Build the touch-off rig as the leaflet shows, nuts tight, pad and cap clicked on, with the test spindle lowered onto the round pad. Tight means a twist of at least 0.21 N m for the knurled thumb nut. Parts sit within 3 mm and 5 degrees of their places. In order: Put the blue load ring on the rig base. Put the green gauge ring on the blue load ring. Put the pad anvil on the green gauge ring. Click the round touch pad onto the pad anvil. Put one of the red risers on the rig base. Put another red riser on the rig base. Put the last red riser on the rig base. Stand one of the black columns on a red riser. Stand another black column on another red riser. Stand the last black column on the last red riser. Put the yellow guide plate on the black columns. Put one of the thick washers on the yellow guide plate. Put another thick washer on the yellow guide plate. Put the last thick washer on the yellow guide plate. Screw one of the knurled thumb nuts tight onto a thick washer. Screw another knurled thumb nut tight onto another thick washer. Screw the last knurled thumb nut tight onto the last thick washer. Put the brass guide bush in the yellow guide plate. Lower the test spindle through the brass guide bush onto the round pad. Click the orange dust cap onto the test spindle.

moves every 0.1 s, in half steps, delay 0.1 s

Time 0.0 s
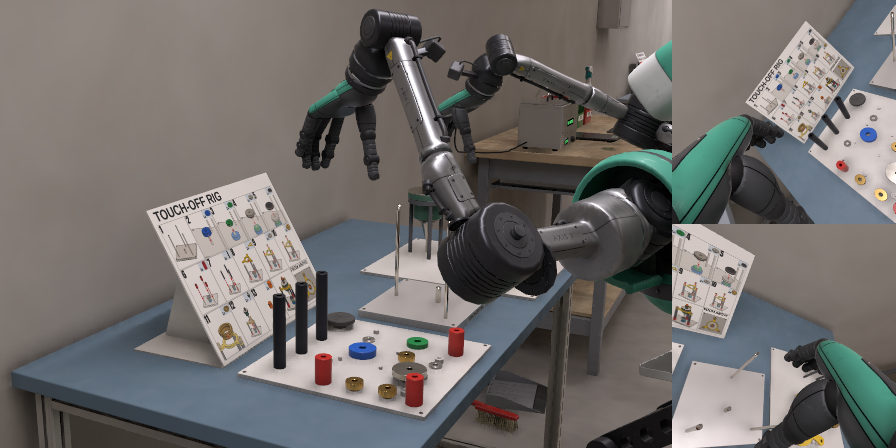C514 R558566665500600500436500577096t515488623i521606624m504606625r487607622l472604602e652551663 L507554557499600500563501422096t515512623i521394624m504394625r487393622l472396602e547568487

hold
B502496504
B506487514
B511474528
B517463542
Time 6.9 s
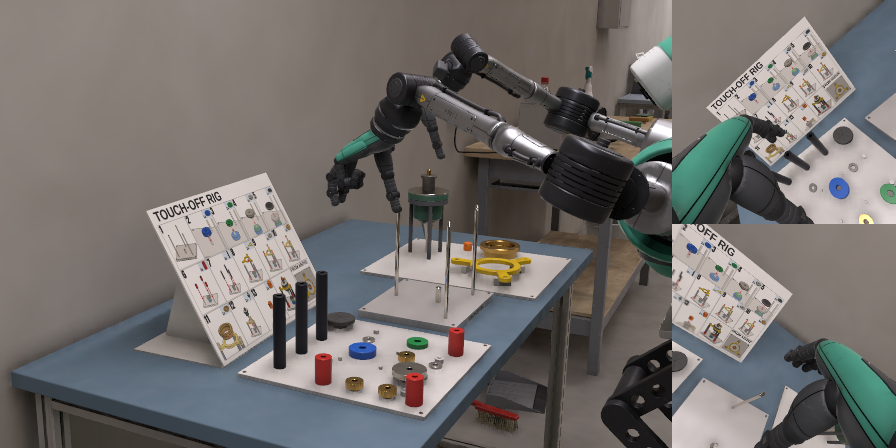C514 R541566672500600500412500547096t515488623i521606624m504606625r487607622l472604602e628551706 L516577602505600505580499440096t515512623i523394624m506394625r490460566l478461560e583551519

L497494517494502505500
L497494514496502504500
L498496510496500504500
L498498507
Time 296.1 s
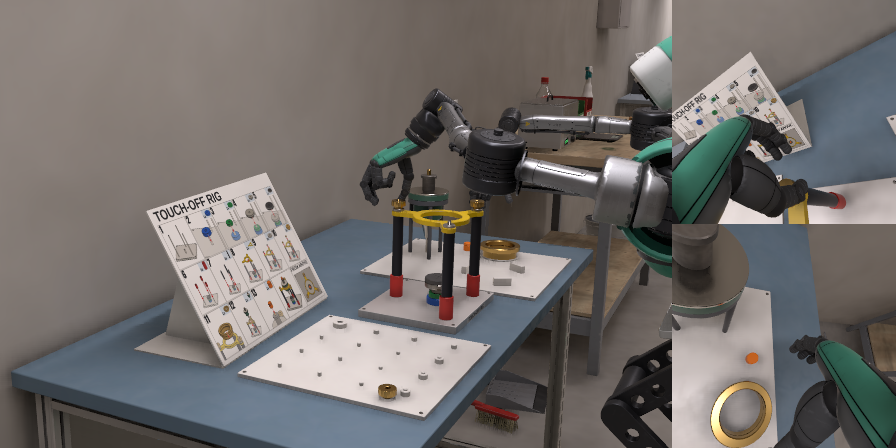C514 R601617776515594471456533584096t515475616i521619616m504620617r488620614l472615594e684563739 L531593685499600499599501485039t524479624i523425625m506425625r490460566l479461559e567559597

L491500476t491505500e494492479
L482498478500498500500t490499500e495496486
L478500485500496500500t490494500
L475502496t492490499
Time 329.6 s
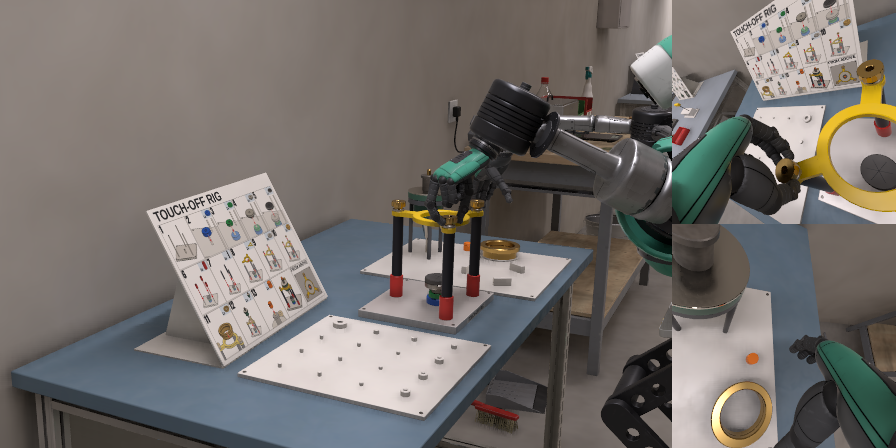C514 R600617776515594471456533584096t515475616i521619616m504620617r488620614l472615594e684563739 L557594647500600499598500522022t516473624i523436625m505435625r491459557l479459552e568538570

L500500500500544500500
L500500500500544500500t499476491i499511496m500511495r500498499e500506456
L500498500500544500500t499472490i499513496m500513495
L500498500501542499500t499470488i499514495m500514494
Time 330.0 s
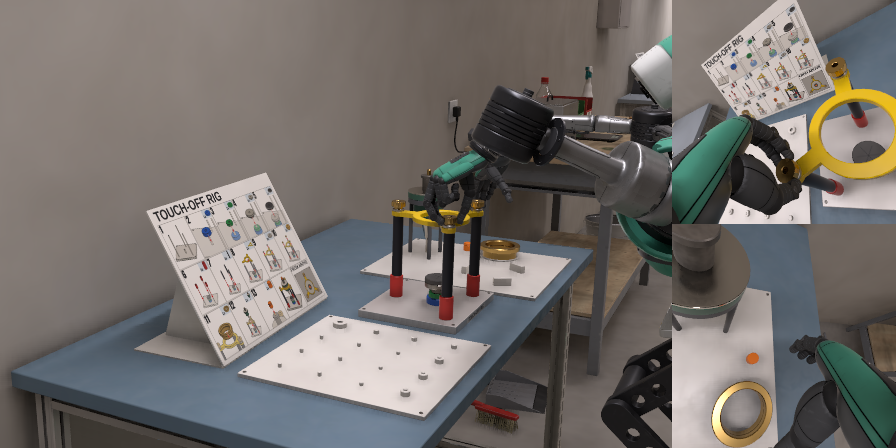C514 R600617776515594471456533584096t515475616i521619616m504620617r488620614l472615594e684563739 L558594647500600499600500490022t517473624i523436625m505436625r490458556l478459551e567540562

L500498500503542500500t499468487i498515495m500515493
L500498500501544501500t498468487
L499498499500544500500e505510462
L499498501500544500500
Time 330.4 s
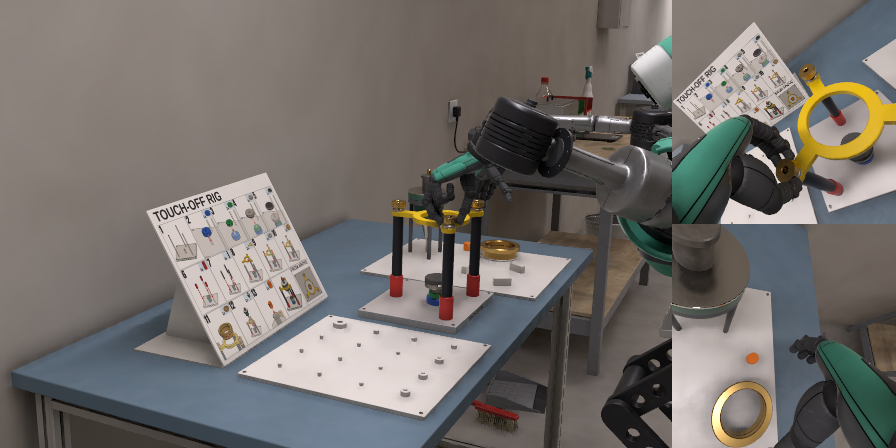C514 R600617776515594471456533584096t515475616i521619616m504620617r488620614l472615594e684563739 L558594647499600499593500464020t518472624i524436625m505436625r490457556l478459551e567543554

L499498501500542500500
L497498500501542499500t496469487
L497500500501542499500
L499498501500532500500
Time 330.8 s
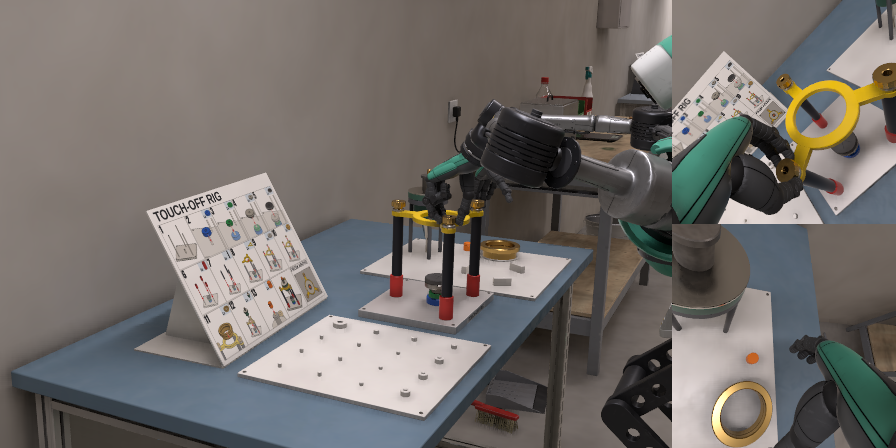C514 R600616776515595471456533584096t515475616i521619616m504620617r488620614l472615594e684563739 L558594647500600499576500435020t519472624i524436625m505437625r490457556l478459551e568546547

L499498501500522500500t493469487
L499498501501516499500
L499498501501516499500
L499498501500516500500t491469487
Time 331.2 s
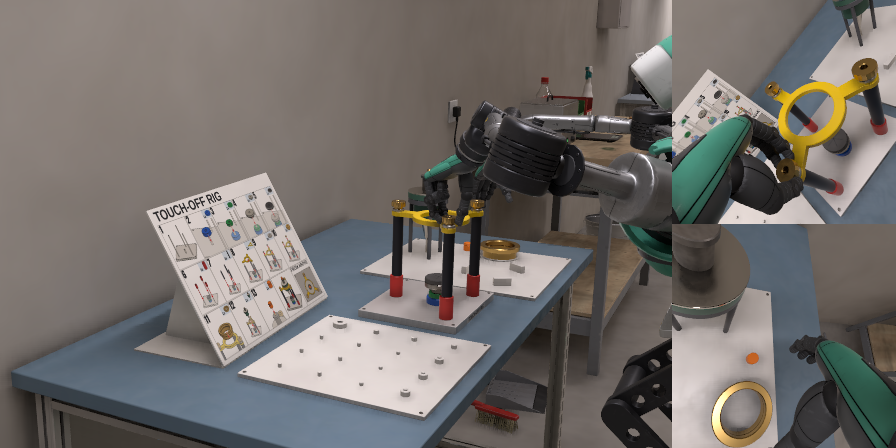C514 R600617776515595471456533584096t515475616i521619616m504620617r488620614l472615594e684563739 L558594647500600499565500424020t520472624i523436625m504437624r490457556l478459551e568548543

L499498501500516500500
L499498501500514500500
L499498501500514500500
L499498501500516500500t489469487i498514495
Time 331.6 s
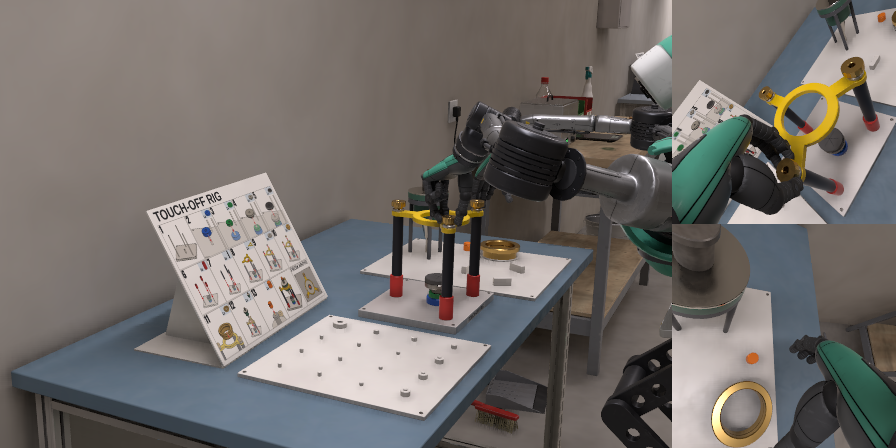C514 R600617776515595471456533584096t515475616i521619616m504620617r488620614l472615594e684563739 L558594647499600499557500418020t520472624i523436625m504437624r490457556l478459551e568550542

L499498501500516500500
L499498501501516499500
L499498501501518499500e503500492
L499498501500526500500
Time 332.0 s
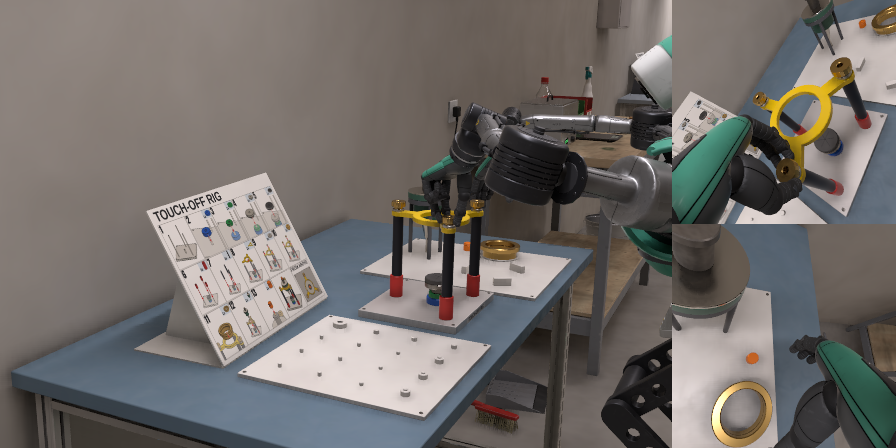C514 R601616776515595471456533584096t515475616i521619616m504620617r488620614l472615594e684563739 L558594647499600500549500413020t518472624i523436625m504437624r490457556l478459551e568551541

L500500500500496500500t489469486
hold
L499500501500492500500
hold
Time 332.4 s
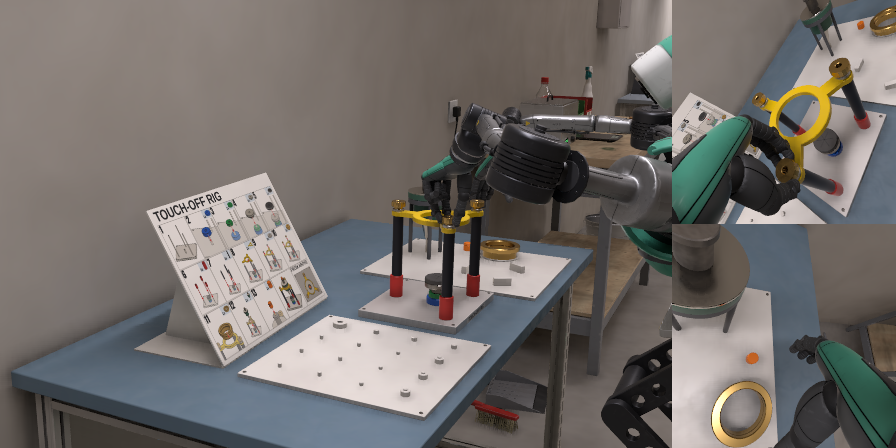C514 R601617776515595471456533584096t515475616i521619616m504620617r488620614l472615594e684563739 L558594647499600500548500412021t515472624i523436625m504436625r490457556l478459551e569550540

hold
R500522500t500502501i500497502m500497502r500497502l500497502 Lt496477492i499510497m501511495
R500544500t500508505i500492505m500491505r500492505l500492506 Lt497492498i500504499m501504499
R500560500t500512507i500488507m500488507r500488507l500489508 Lt500501500i500499500m500499500
R500560500i500488507m500488506r500489506l500489507 L500498500t499501500
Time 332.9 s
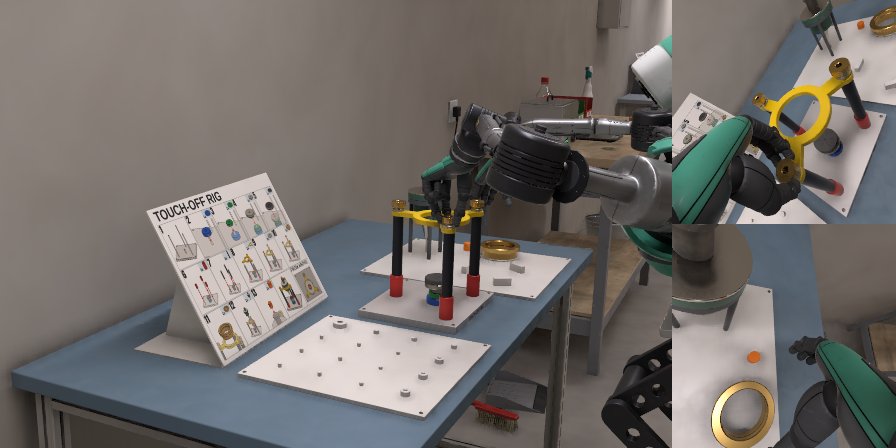C514 R601621776515594471456533584096t515477617i521616618m504616619r488616616l473609599e684564739 L558594647499600500548500412022t516473624i524436625m505437625r490457556l478459551e569550541

R500548500t500507503i500489505m500489503r500489503l500490505 L500496500t498501500i499498500m499498500
R500530500t500508502i500489502m500489501r500489501l500491504 L500490500t499501500i500498500m500498500
R500514500t500511502i500491501m500488500r500488500l500492504 L500470500500502500500t499503499i500496500m500496500
Rt500508501i500489500m500487500r500488500l500492503 L496456498500506500500i500497500
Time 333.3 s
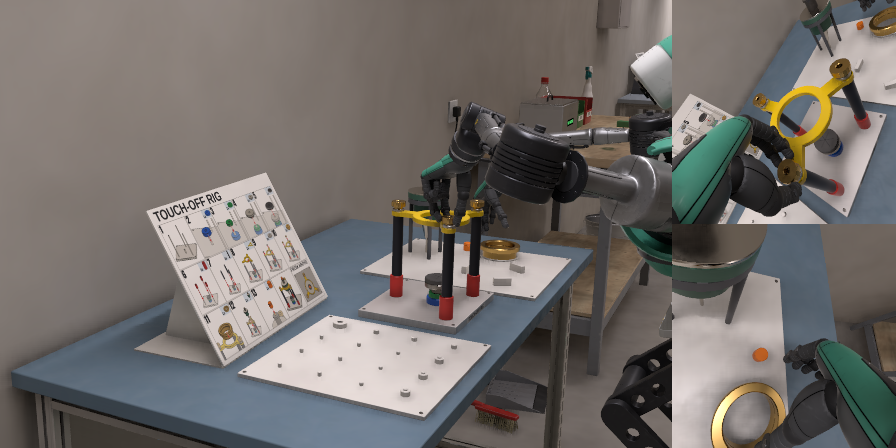C514 R600631776515594471456533584096t515489623i521600626m504601625r488601621l473595607e683567739 L558594647499600500548500412027t515476624i524433625m504434625r490457556l478459551e569550541

Rt500505500i500488500m500488500r500488500l500488502 L471468489500518500500i500499500r500501501l500501501
Rt500507500i500489500m500488500r500488500l500489500 L443492480500528500500i500499500m501498500r500500503l500501504
Rt500512500i500489500m500488500r500488500l500492499 L426518474499534499500t500500501r500501504l500501503
R499500499t500513500i500488500m500488500r500488500l500492499 L422534472499534499500t500499501m502499500r500502507l501501506
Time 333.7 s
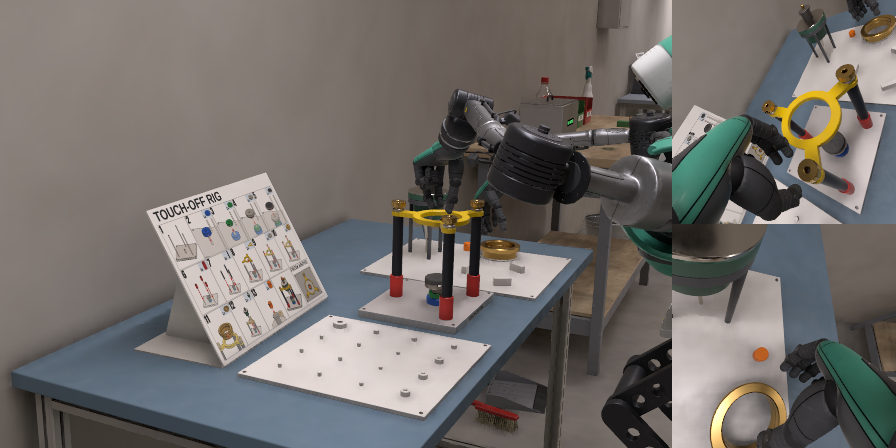C514 R601632776515594471456533584071t515499624i521586625m504585625r488586621l473581610e683567739 L552588646499600500537500407032t515478623i524431625m504431625r490458557l478459553e569551539

Rt500512500i500488500m500489500r500489500l500495500 L422540475500534500500i500499500m501499500
Rt500512500i500495500m500495500r500495500l500496500 L422540475501534501500r500501504l501501504
Rt500511500i500495500m500497500r500497500 L424540475501536501500r500500502
Rt500504500i500496500m500498500 L426540474500534500500r500500502
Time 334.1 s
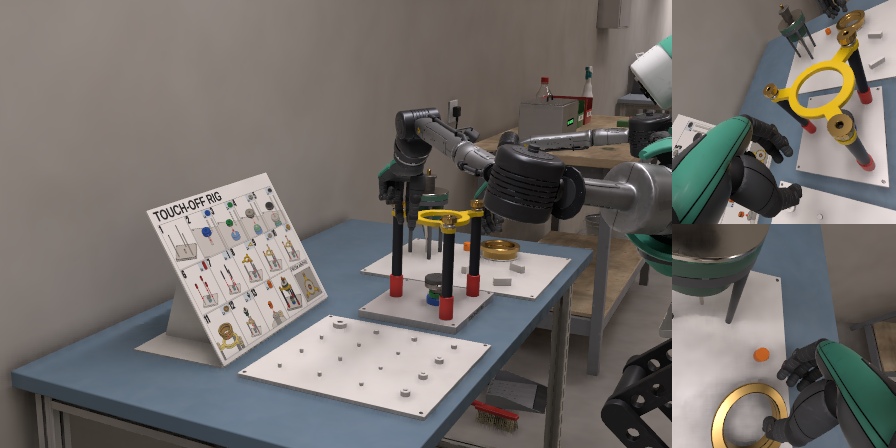C514 R600632776515595471456533584043t515515624i521573626m504572625r488572621l473574609e683567739 L536595641500600500513500401033t515477624i524430625m506429625r490460564l479461558e567558539

Rt501518496i499487497m500493498 L431534477500532500500
Rt500503500i500499500m500499500r500499500 L441530481500526500500
Rt501511498i500496499m500498500 L459520489501518501500
Rt499494501i500506501m500503501 L476512492500512503500
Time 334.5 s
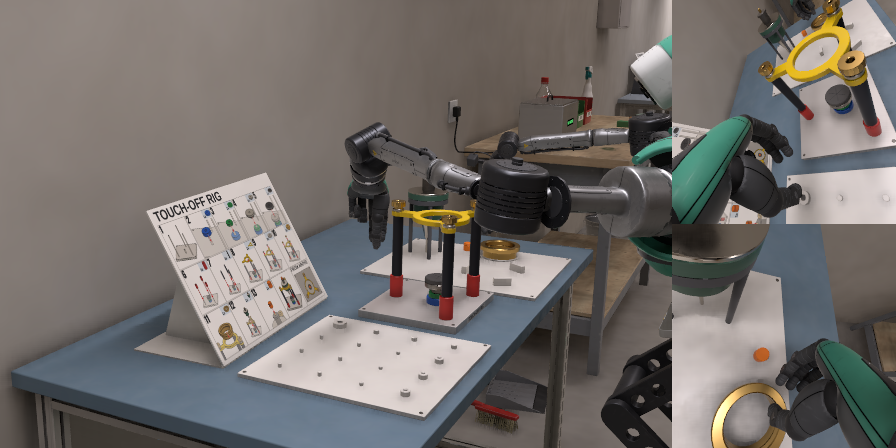C514 R600632776515595471456533584022t516529623i521564624m504567624r488571621l473573609e683567739 L521602636500600500490500400033t515477624i524429625m506429625r490460566l479461559e564563546

Rt500496501 L490504495
L497500497500502500500
hold
Rt500499500 L500500500
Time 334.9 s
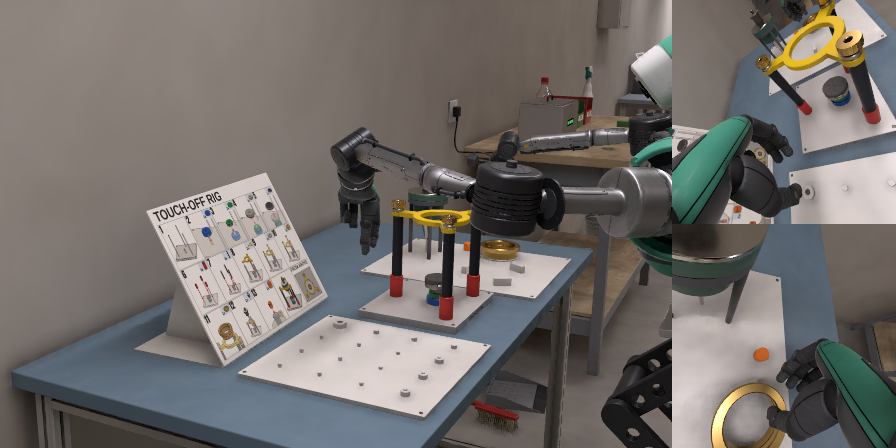C514 R600632776515594471456533584031t515524624i521570625m504570625r488571621l473573609e683567739 L518604635500600500485500401033t515477624i524429625m506429625r490460566l479461559e564564548

R500502500
R500516500
R500534500
R500542500
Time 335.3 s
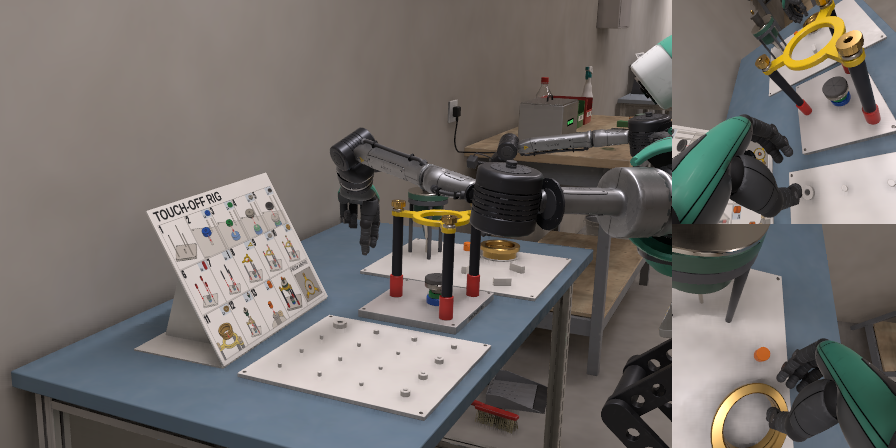C514 R600633776515594471456533584032t515523624i521570625m504570625r488571621l473573609e683567739 L518604635500600501485501401033t515477624i524429625m506429625r490460566l479461559e564564548

R500540500
R501534499
R501524499
R500512500
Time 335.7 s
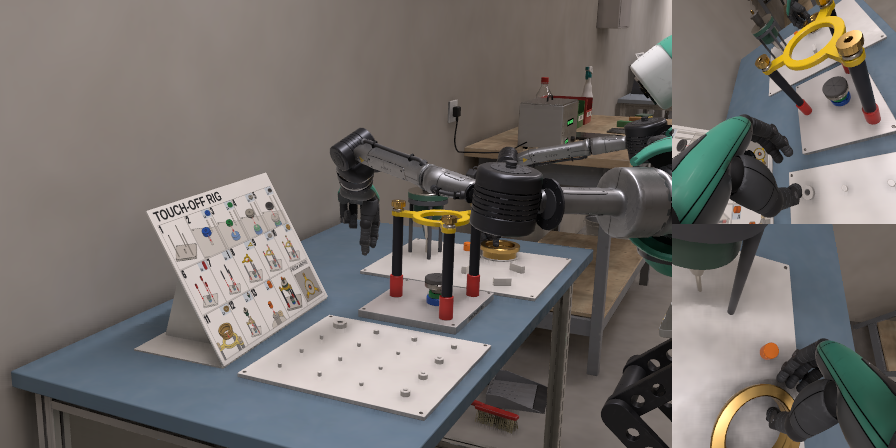C514 R600642776515594471456533584032t515523624i521570625m504570625r488571621l473573609e682570739 L518604635500600500485500401033t515477624i524429625m506429625r490460566l479461559e564564548

hold
R501504499i501502501
hold
Rt500502500i501500501m500498500r500498500l500497500
Rt500504500i500497500m500496500r500495500l500495500
Rt500504500i500496500m500496500l500495500
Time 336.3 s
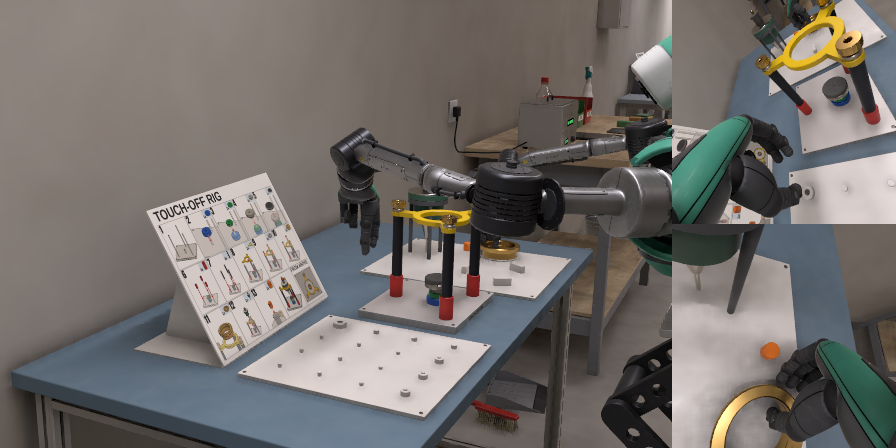C514 R600642776514595471456532584030t515523624i521568625m504570625r488571621l473573609e682570739 L518604635500600501485501401033t515477624i524429625m506429625r490460566l479461559e564564548

Rt500504500i500496500m500495500r500495500l500495500
Rt500504500i500497500m500496500r500495500l500495500
Ri500497500m500496500r500495500l500495500
Rt500503500i500497500m500495500r500495500l500495500
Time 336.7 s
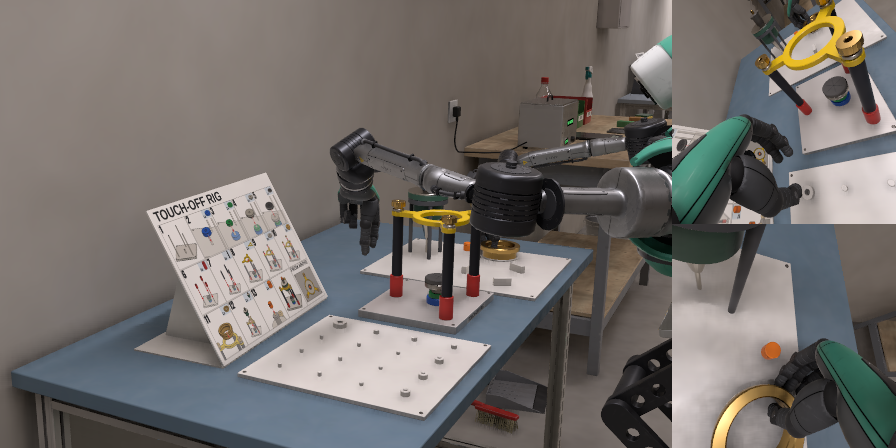C514 R600643776515595471456533584020t515529624i521563625m504564625r488564621l472566609e682570739 L518604635500600501485500401033t515477624i524429625m506429625r490460566l479461559e564564548

Rt500503500r500495500l500495500
Rt500504500i500497500m500495500r500495500l500495500
Rt500504500i500497500m500495500r500495500l500495500
Rt500504500i500497500m500495500r500495500l500495500
